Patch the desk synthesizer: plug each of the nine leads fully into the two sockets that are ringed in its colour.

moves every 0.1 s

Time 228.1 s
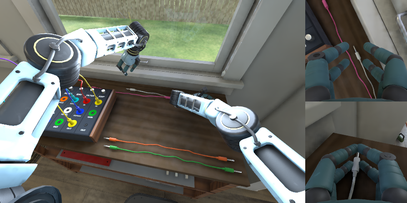C549 R579629361593534514515500401000t519498630i519507630m481512630r481488629e554574291 L465598394463588529561500579025t519521631i519479631m481479631r481521631e444540313

Rt500505497i500489494m500487495r500510496
Rt500499500i500499499m500497499r500501500
Rt500499500i500500499r500501500
hold
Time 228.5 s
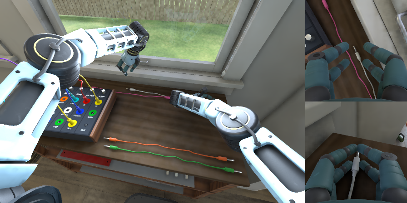C549 R579629361593534514515500401000t519495630i519509630m481513631r481486630e554574291 L465598394463588529561500579025t519521631i519479631m481479631r481521631e445540313

R501496498
R501491498
R501488498t500514492i500479488m500476488r500523489
Rt500526481i500463470m500460470r500540472
